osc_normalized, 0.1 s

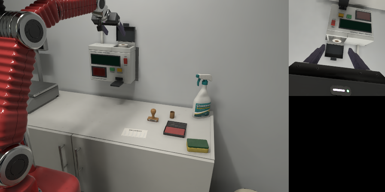R 75 768 472, -1 83 -56, -100 0 1, 92. Camera 567 -402 615, -24 89 -38, 96 27 2

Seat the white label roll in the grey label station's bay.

[0.003, -0.005, 0.004, 0.000, 0.000, 0.000, -0.44]
